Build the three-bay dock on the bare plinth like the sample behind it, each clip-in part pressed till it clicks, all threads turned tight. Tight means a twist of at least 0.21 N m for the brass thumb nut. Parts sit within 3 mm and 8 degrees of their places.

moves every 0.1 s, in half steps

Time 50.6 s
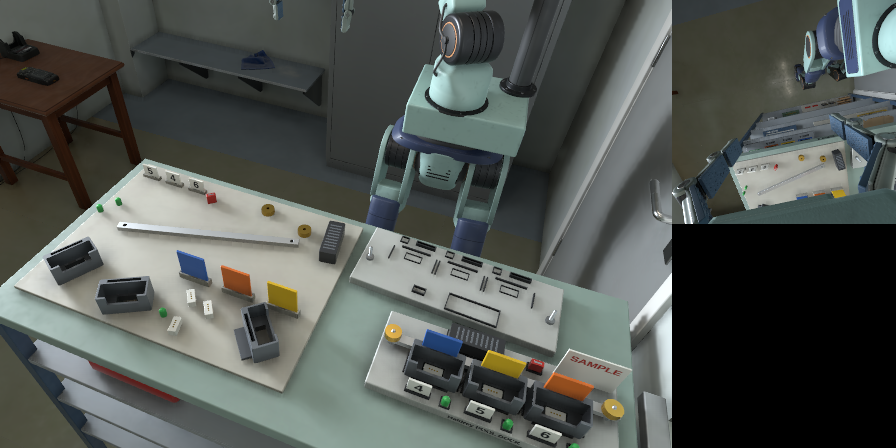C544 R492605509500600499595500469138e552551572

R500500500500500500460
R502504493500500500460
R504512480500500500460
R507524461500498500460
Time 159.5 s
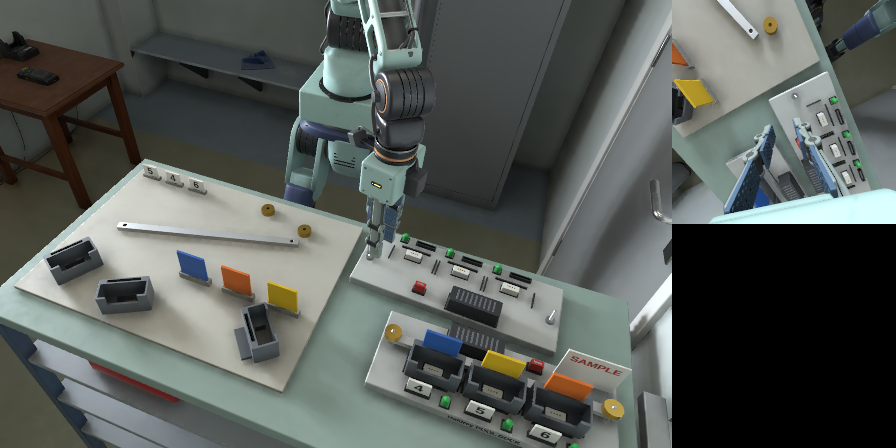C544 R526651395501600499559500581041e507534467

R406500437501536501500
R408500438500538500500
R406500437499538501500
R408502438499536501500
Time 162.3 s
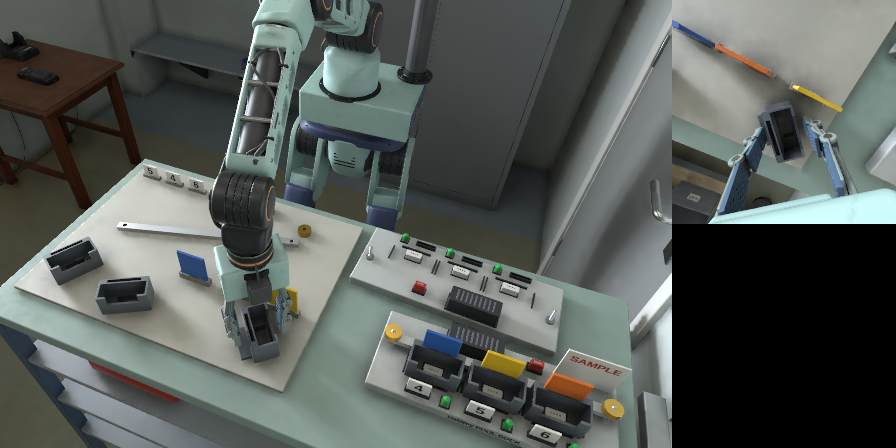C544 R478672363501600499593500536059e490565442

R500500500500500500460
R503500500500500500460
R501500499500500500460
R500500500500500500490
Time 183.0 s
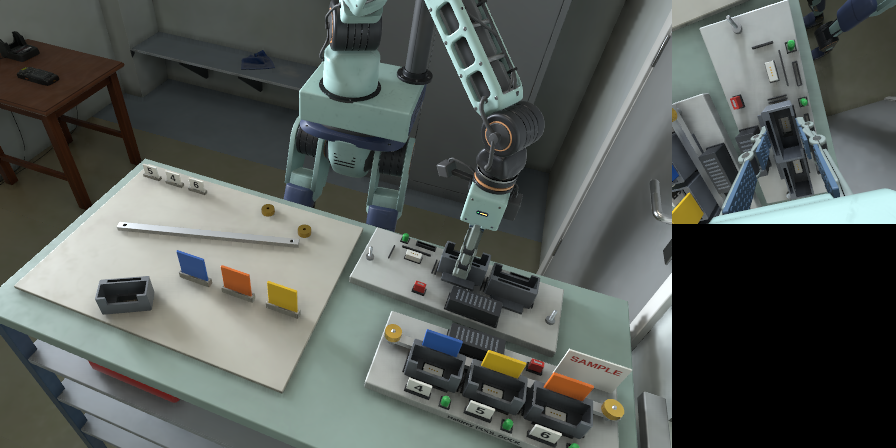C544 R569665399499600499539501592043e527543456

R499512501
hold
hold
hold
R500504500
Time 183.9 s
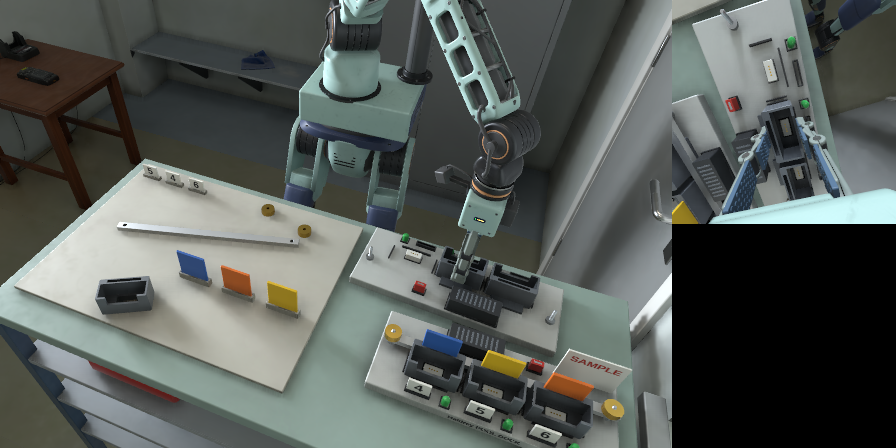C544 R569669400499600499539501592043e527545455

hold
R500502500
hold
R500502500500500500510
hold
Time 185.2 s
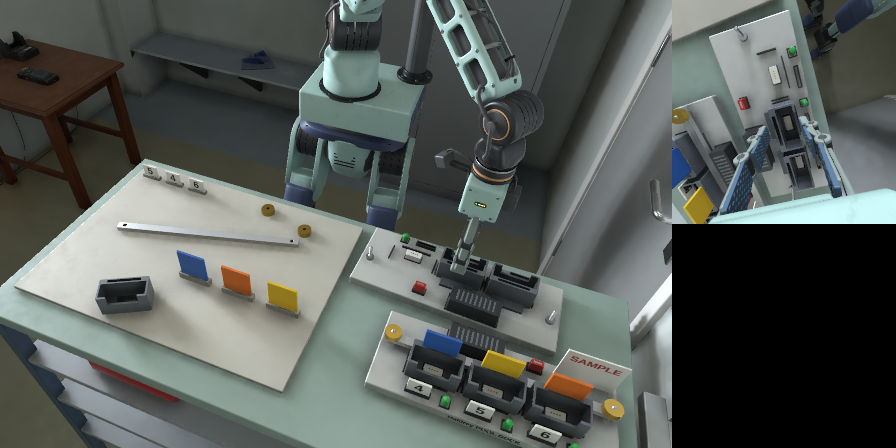C544 R566658399500600499541501591053e524540460

R401470488501532501513
R385488484500542500500
R383494485500548500500
R382496484500554500500
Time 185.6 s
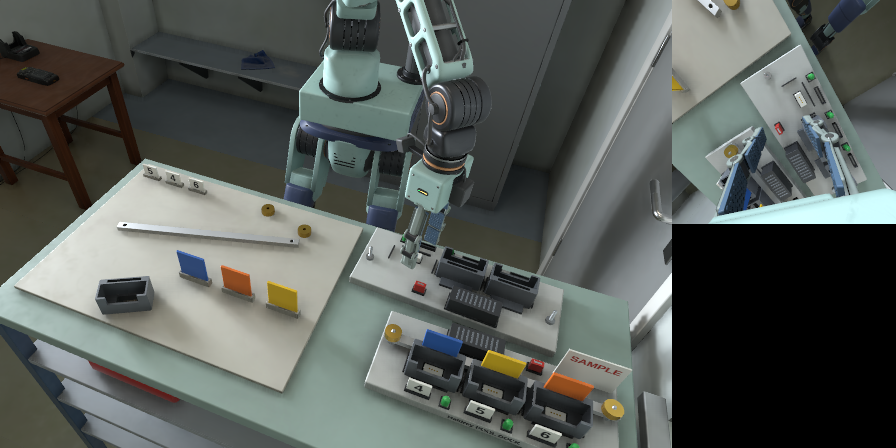C544 R543654396499600499566501575066e516535465

R383500485500556500500
R383500485500560500500
R384500487500564500500
R385500484500566500500
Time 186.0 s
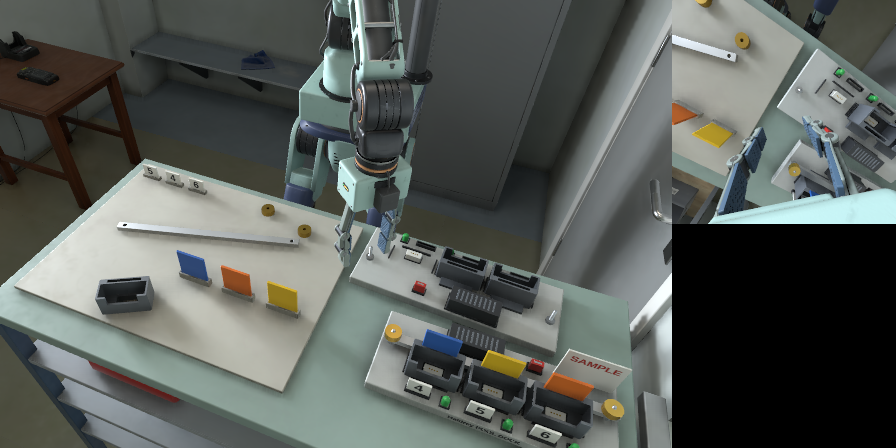C544 R518654393500600499592500539066e509535466

R387502484500566500500
R389500486501566501500
R392500486501566501500
R392500486499566501500
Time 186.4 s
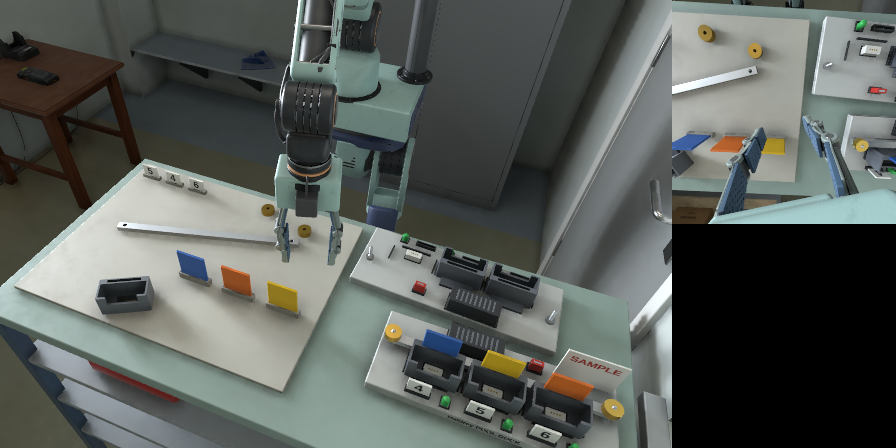C544 R494654389500600500599500490066e503537463

R392500486499566501500
R390500487499566501500
R387500484499566501500
R387502484500564500500
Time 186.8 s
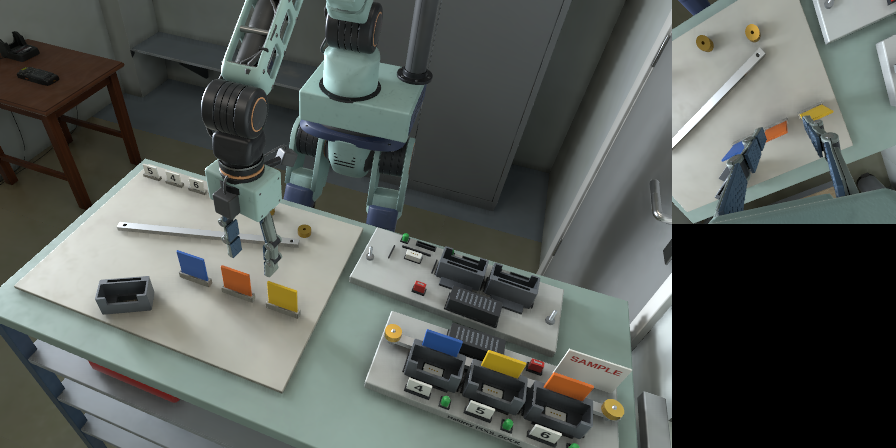C544 R470654386500600499582499443066e496542459

R385502484500564500500
R383502485499560501500
R383502485499556501500
R383504485499552501500
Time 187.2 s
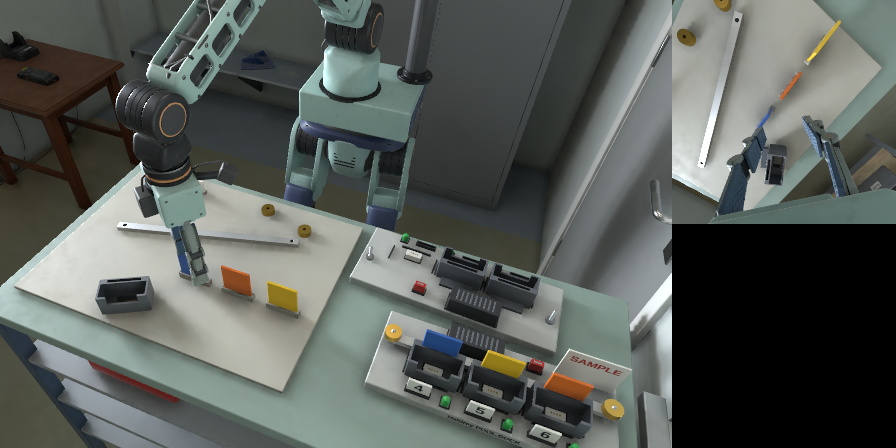C544 R445654383500600499549499413066e486552453

R385510484500548500500
R393520484500540500500
R406530486499532501500
R434540490500520503500
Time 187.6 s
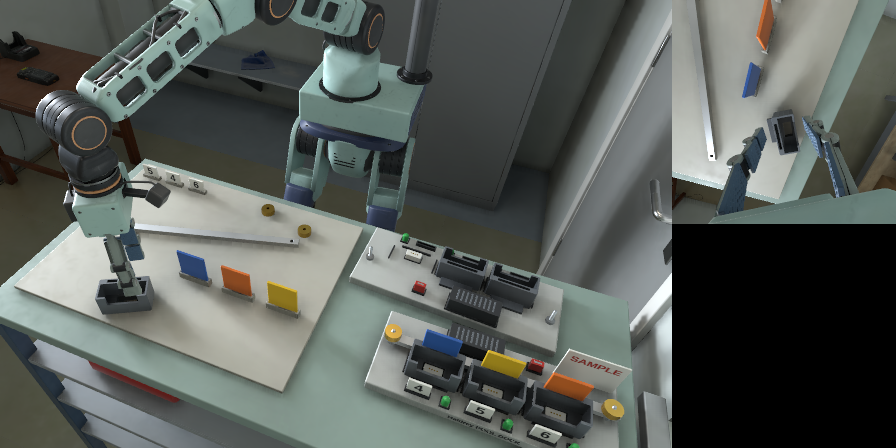C544 R422658380501600500520500402066e473569448

R465544494499508501500
R487538495499502501500
R496528498
R501514499
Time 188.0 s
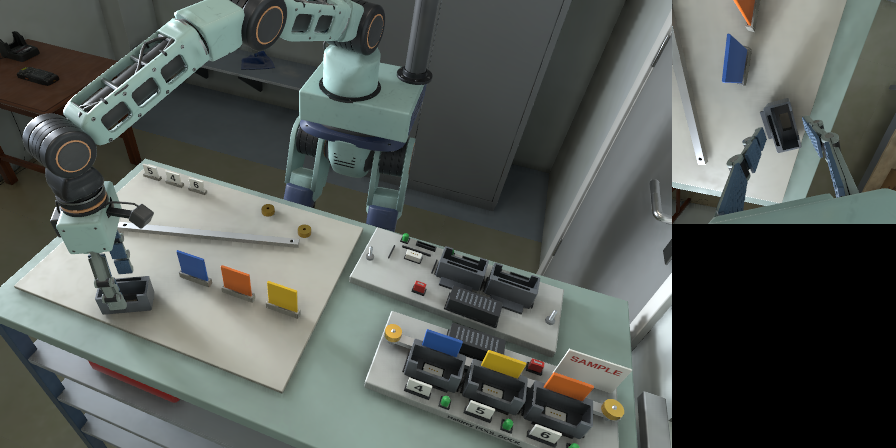C544 R417666379501600499515499401066e470577446

hold
hold
R500500500
hold
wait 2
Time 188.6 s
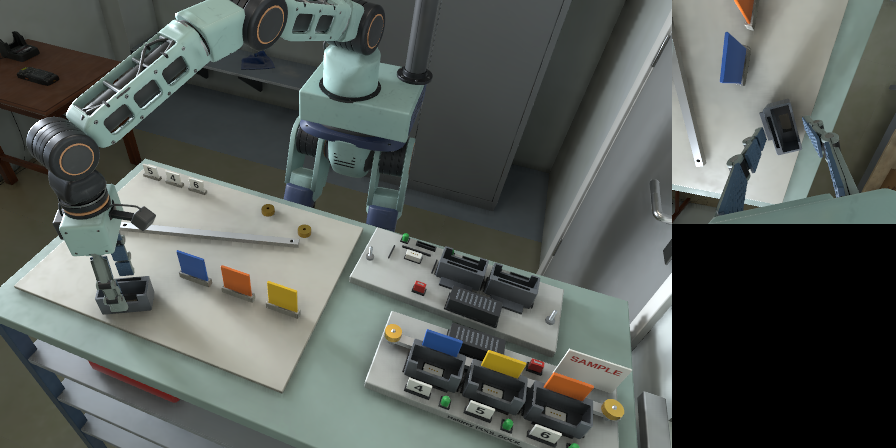C544 R417667379500600499516499401066e470576446

R500506500499500501500
R501512501
R501518501
R500520500
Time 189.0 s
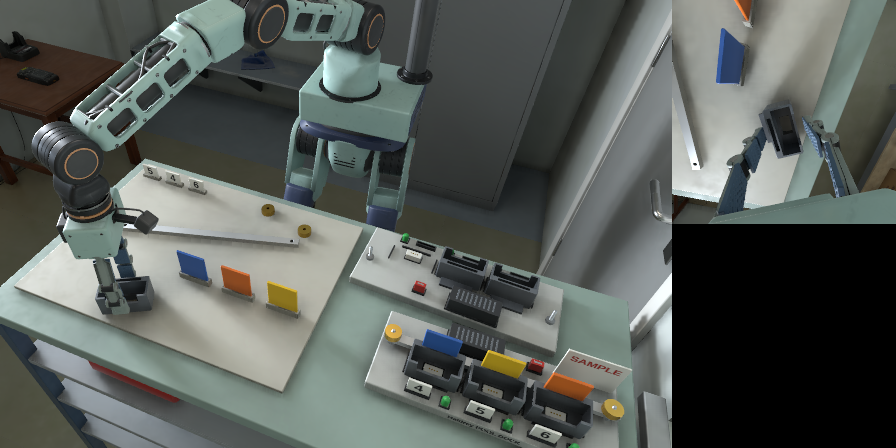C544 R417670379500600499516499401066e470576446

R500518500
R500512500
hold
hold
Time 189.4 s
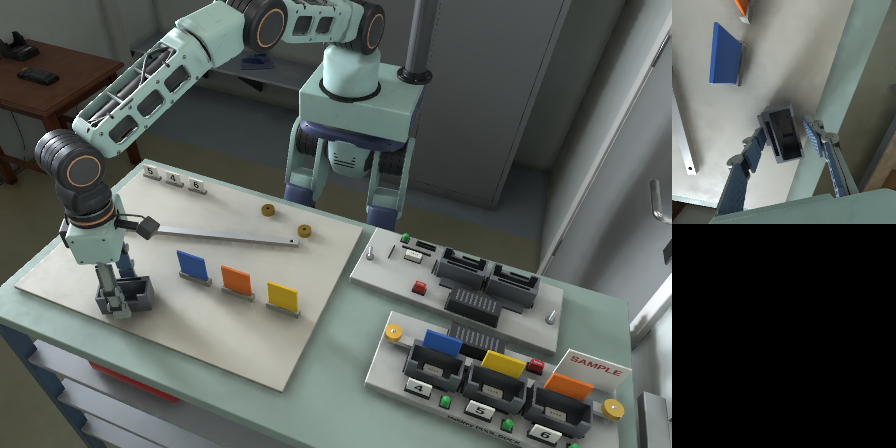C544 R417672379500600499516499401066e470578446

R500498500500500500460
R500500500500500500460
R500500500500500500460
R500500500500500500460
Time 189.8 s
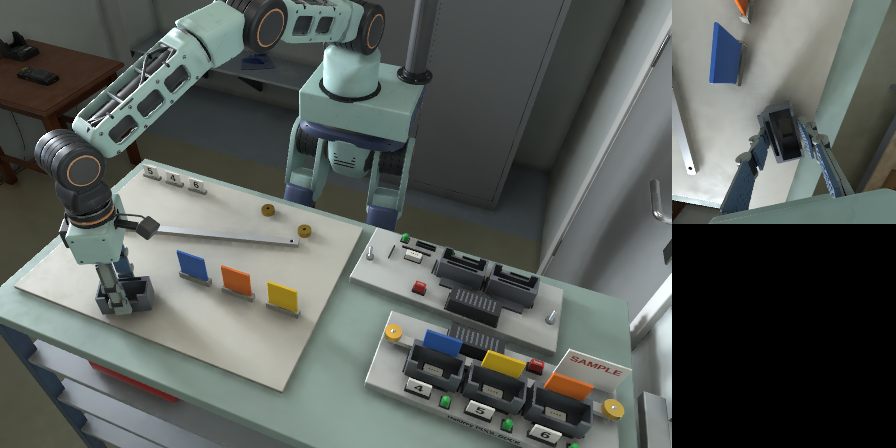C544 R417672379500600499516499401044e470577446

R500500500500500500460
R500500500500500500490
R500500500500500500490
R500500500500500500490
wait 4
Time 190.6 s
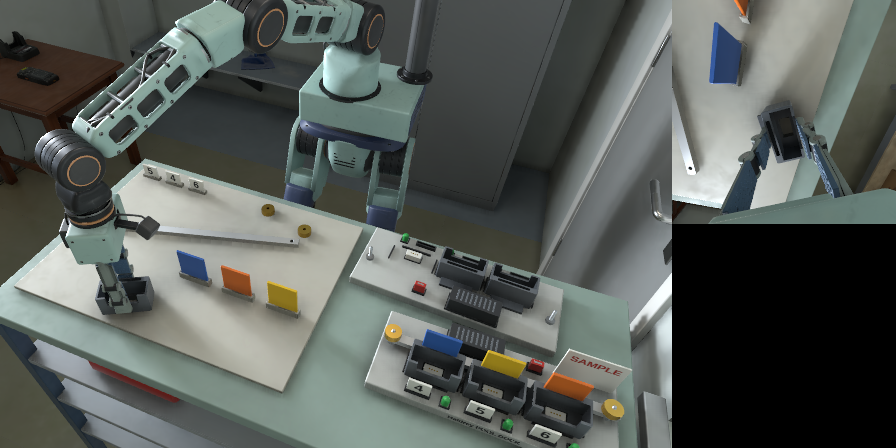C544 R417672379500600499516499401043e470577446

R500484500
R501464501
R511436503500496500500
R528418507500490500500
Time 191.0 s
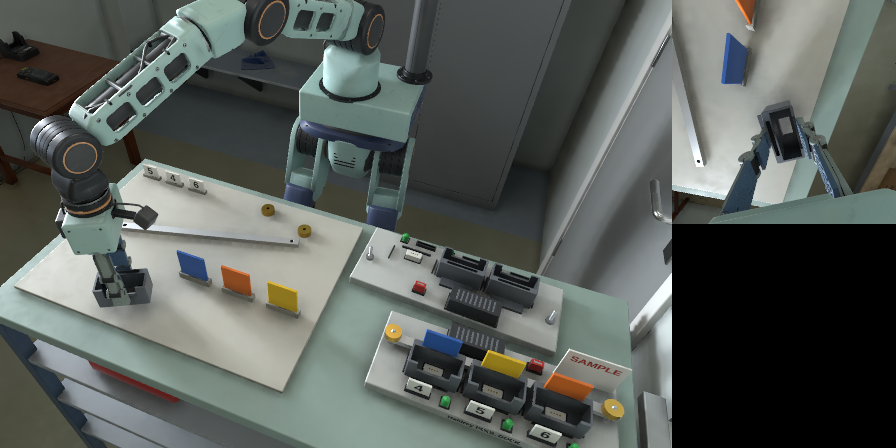C544 R418665380500600498517499401043e471573447

R560418512500478500500
R590432521503466500500
R609456524503454500500
R614474526501444499500
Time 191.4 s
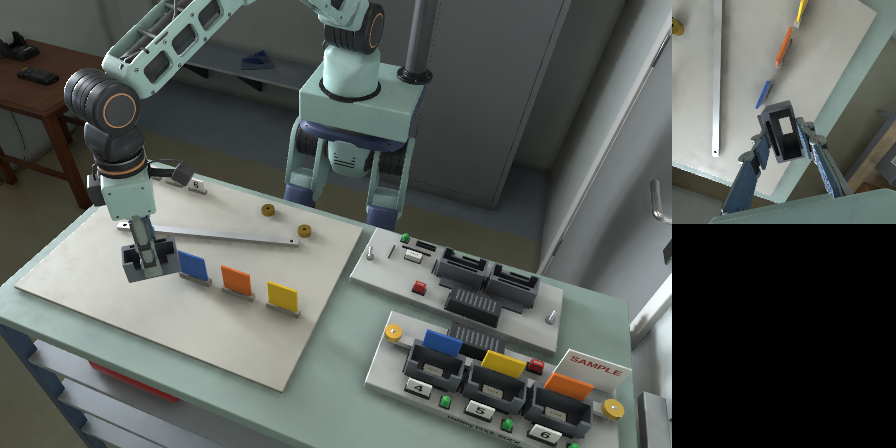C544 R435650383499600498540499408043e483554453

R615488527501436499500
R611494526501434499500
R608500523501434499500
R604500521501432499500
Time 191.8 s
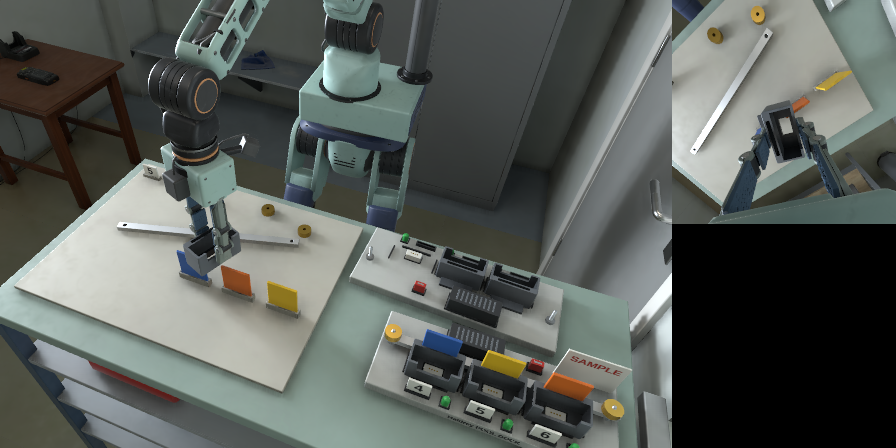C544 R459649389499600498578499438043e493541462

R600500522503432500500
R598498521501432499500
R597498519501432499500
R595500521500432500500
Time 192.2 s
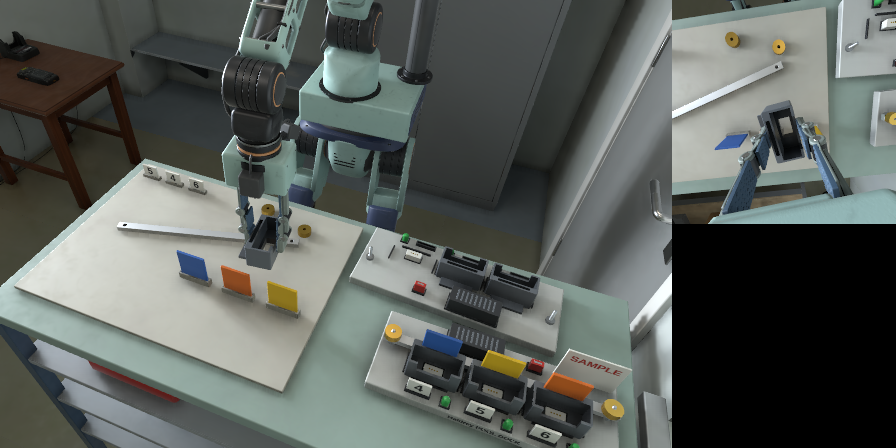C544 R481649393499600499599500485043e499535468

R597500522500434500500
R598500521501432499500
R598498521501432499500
R601500521501434499500
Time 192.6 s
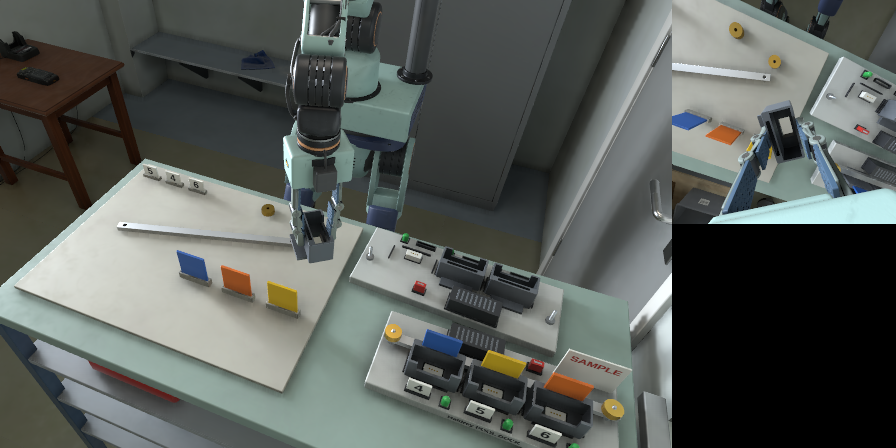C544 R502649398500600499594501535043e505531473

R607500524501434499500
R612500524501434499500
R614504526501436499500
R615508524501442499500
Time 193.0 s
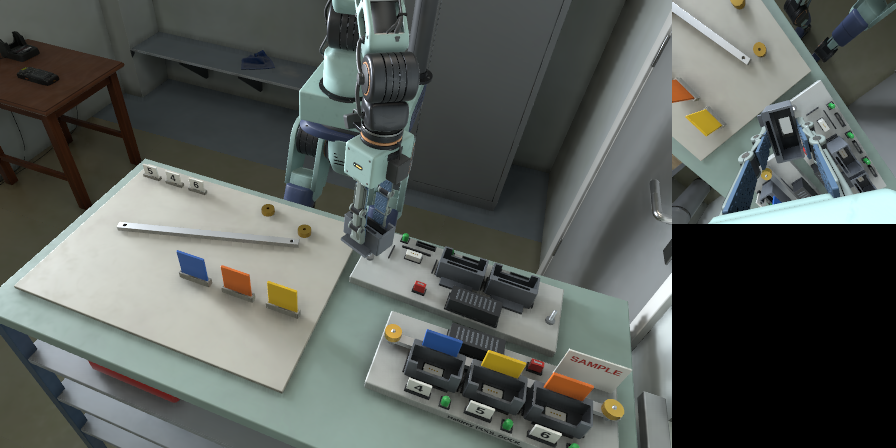C544 R526649404500600499565501576043e510529475

R608518523499452499500
R594528519499462499500
R565542514501476499500
R534552507501488499500
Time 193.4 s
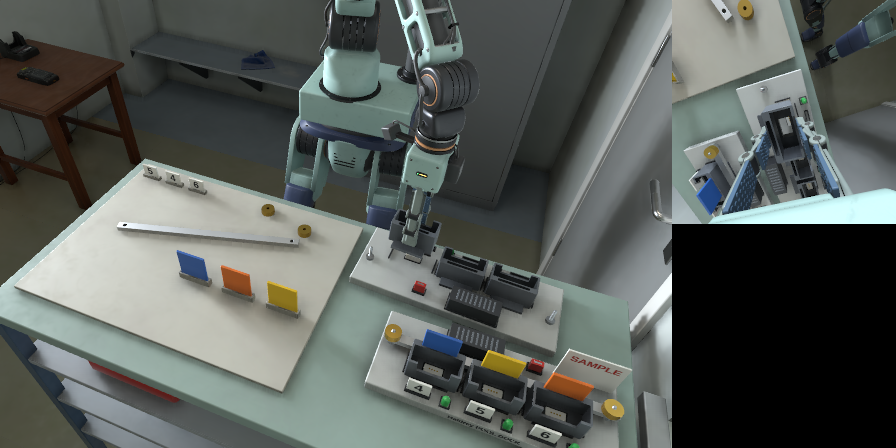C544 R546655408500600499541501591043e516531471

R511544503
R501530501
R500514500
hold
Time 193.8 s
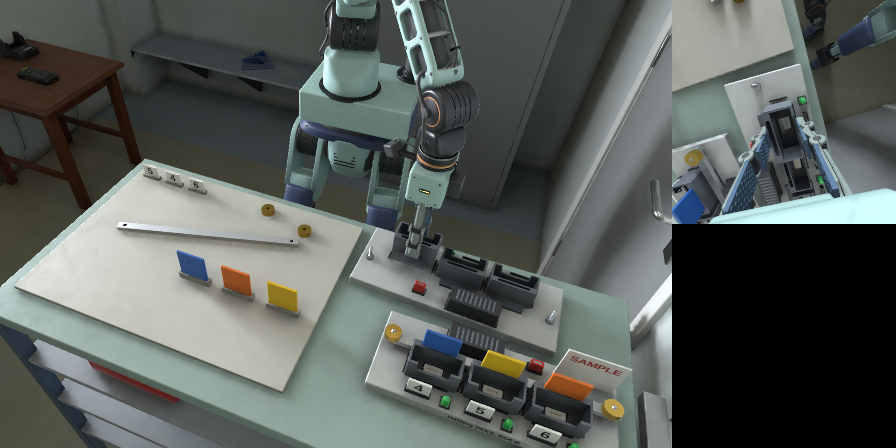C544 R548663408501600499539500592043e516534467

hold
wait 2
R499506501
R499512501
R499514501
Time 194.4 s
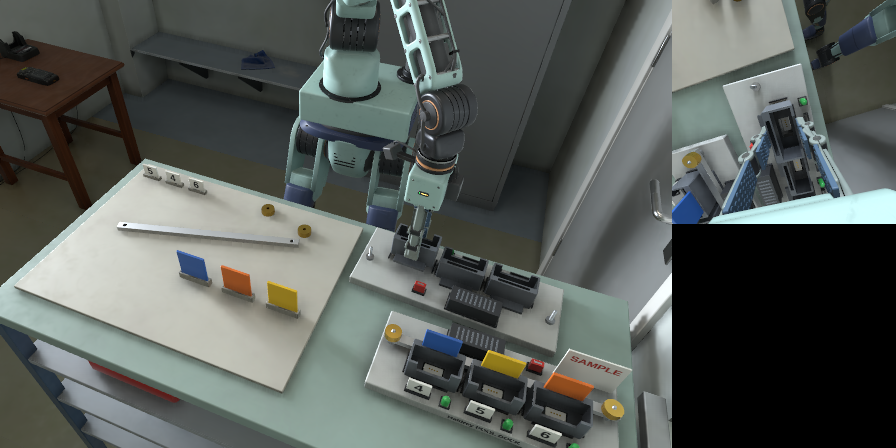C544 R547664409501600499539500592043e516534466

R499512501
R499512501
R500512500499500501500
hold
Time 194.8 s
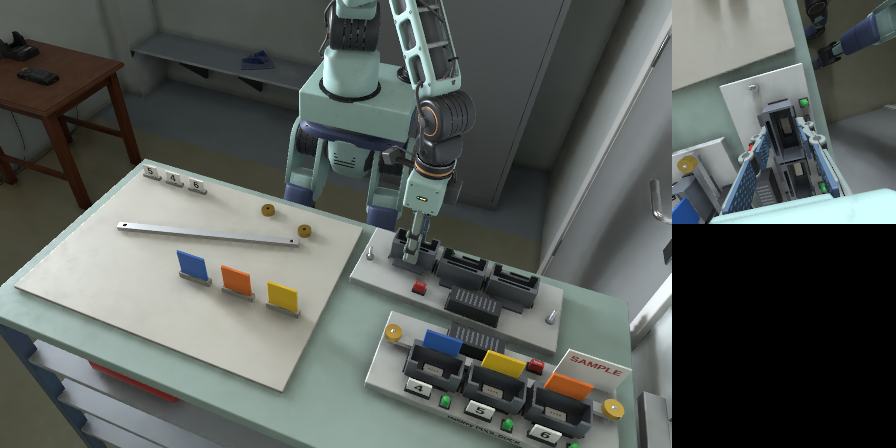C544 R547667409500600499539501592043e517535465

hold
hold
hold
R500504500
R500510500
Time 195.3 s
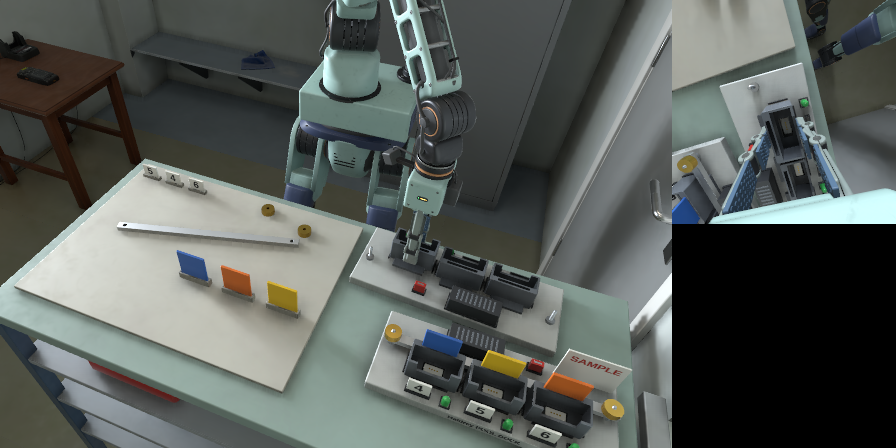C544 R547667409500600499539501592043e517536464

R500512500
R500512500
hold
hold
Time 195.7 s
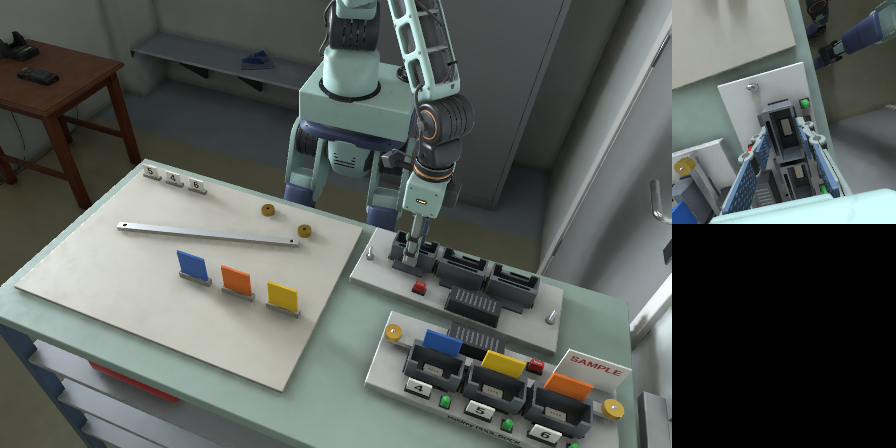C544 R547668409500600499539501592043e517536463

R498506504500502500500
R498504507
R498504510500504500500
hold
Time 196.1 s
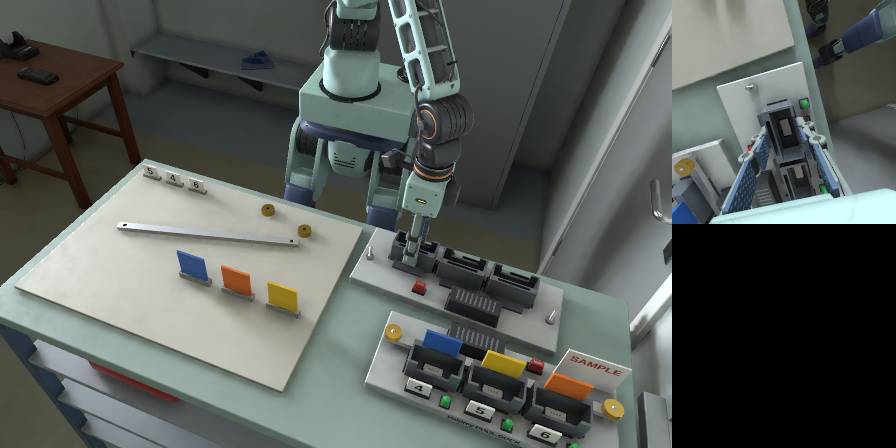C544 R547669409501600498540502591043e517536464

R498502504503500500500
R500502500504498502500
R500502494503496500500
R500500492500496500500
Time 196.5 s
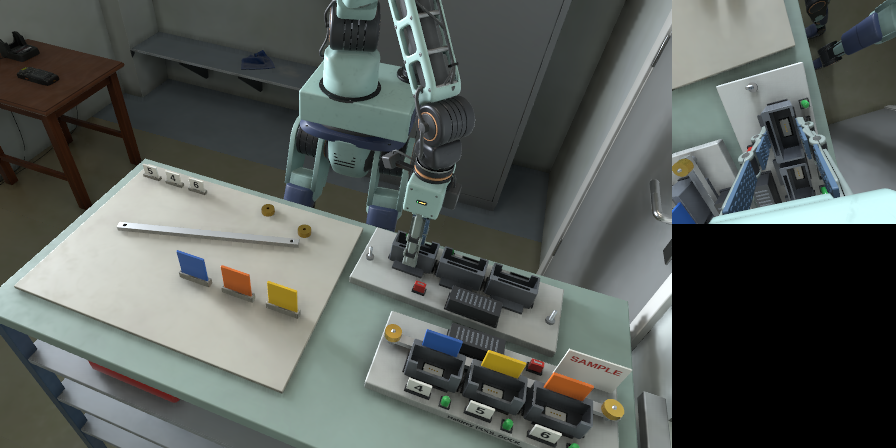C544 R547669409500600499539500592043e517537463

R499498496
R497498497499500501500
R494498503499502501500
R493498507499504501500
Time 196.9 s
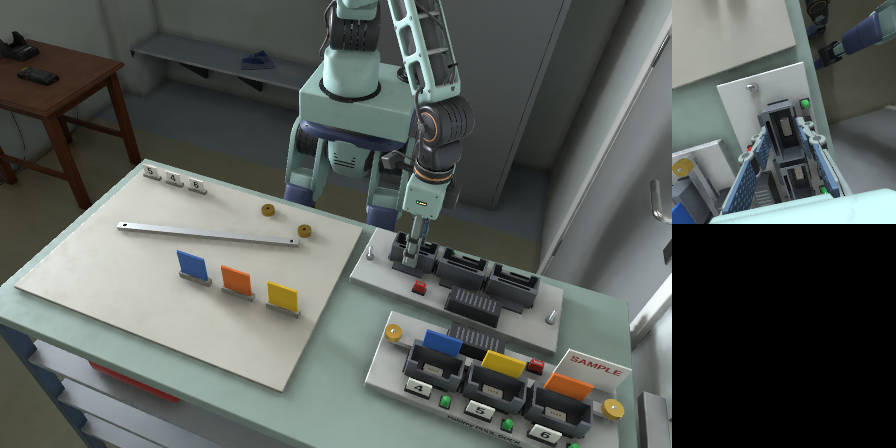C544 R547669409500600499539501592043e517536463

R497498506
R500500503501500501500
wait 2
R497500500
hold
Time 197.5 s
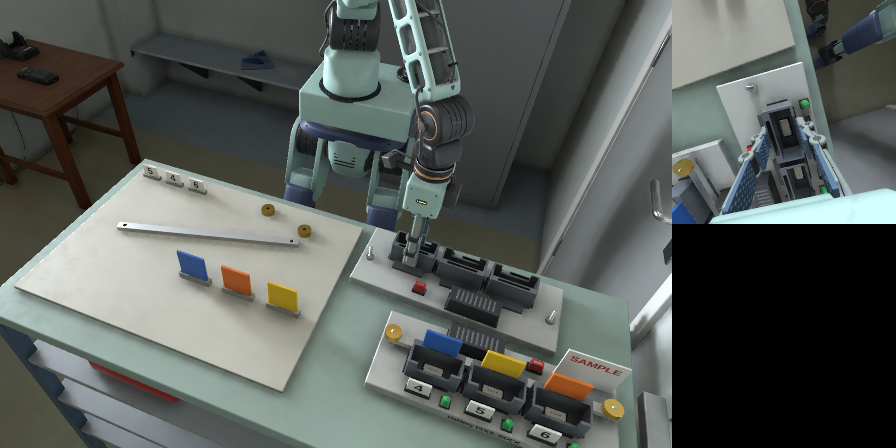C544 R547669409500600499540501592043e517536464

hold
R499500501500500500510
hold
hold
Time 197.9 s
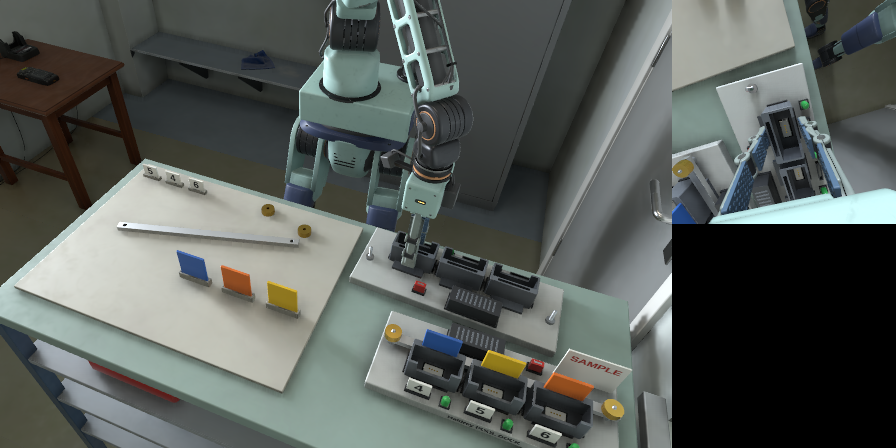C544 R547669409501600499540501592053e517536464

hold
R501492499
R500476497
R492456500
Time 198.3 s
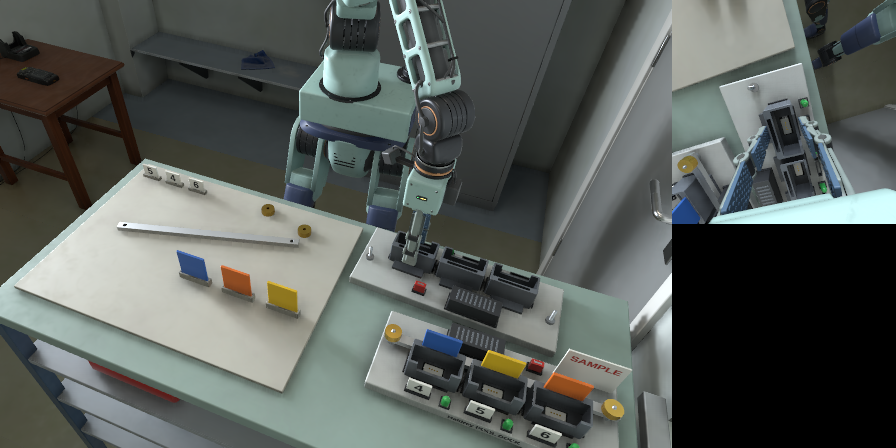C544 R547665409500600499540501592053e517535465

R479436503500498500500
R454440509500494500500
R420462514500490500500
R396484517503486500485
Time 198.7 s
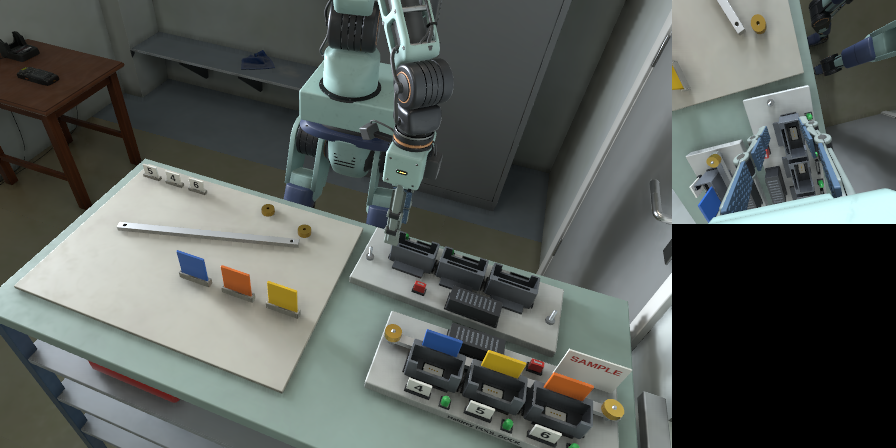C544 R534655411500600498534501594053e512529475

R389492518503484500500
R389496518500482500500
R389500518500480500500
R390506517501480501500
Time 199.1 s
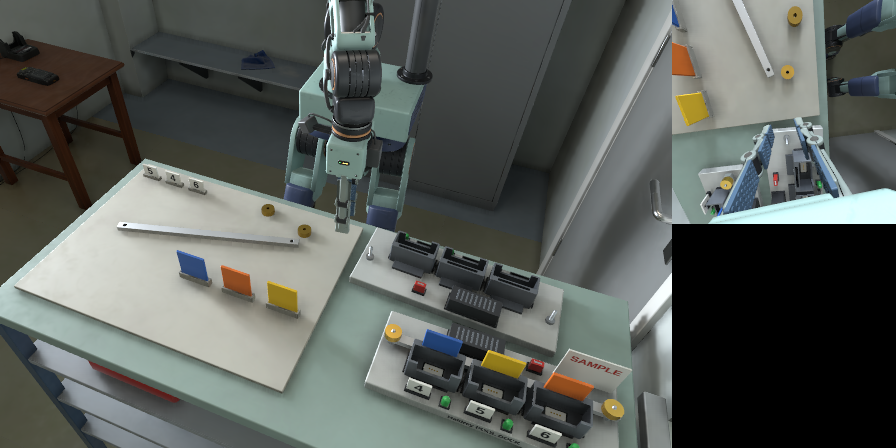C544 R510654415501600499521501598038e503527481

R390512517501480501500
R395524518501484501500
R402538517501486501500
R423548511499490501500
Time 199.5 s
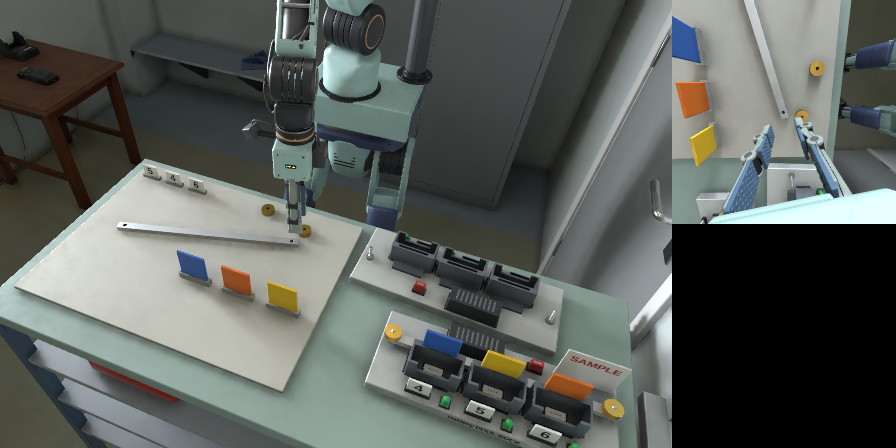C544 R488661418501600500509500600038e494529481

R450552508499494501500
R473548506
R489536502
R497522500
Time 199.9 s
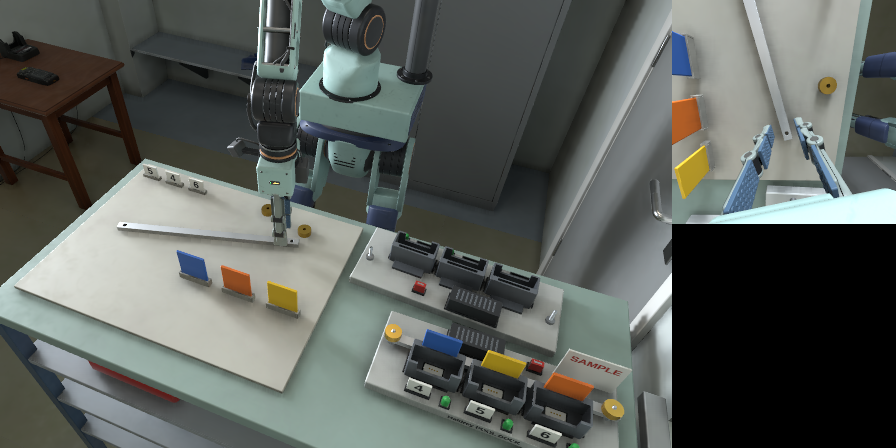C544 R482670419500600499508501600038e488533477

hold
hold
hold
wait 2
R500506500
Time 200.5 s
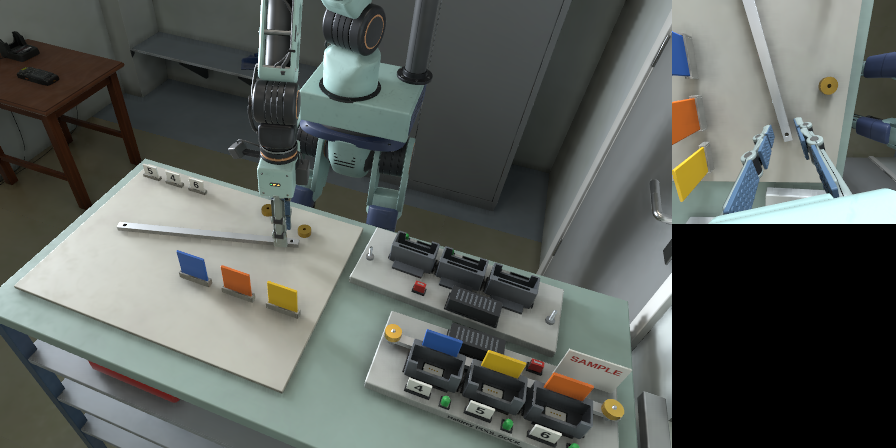C544 R482670419500600499508501600038e488533476

R500512500
R500518500
R500520500
R500516500
